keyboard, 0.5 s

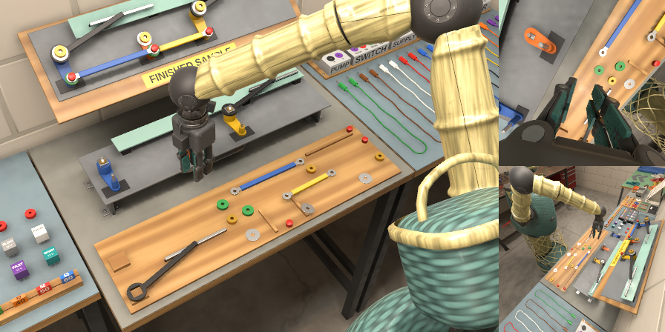R -91 966 854, 1 100 1, 74 0 -67, 30. Camera 1120, 2 75 66, 100 -3 0

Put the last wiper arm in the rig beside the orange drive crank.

> a42 f17 s110
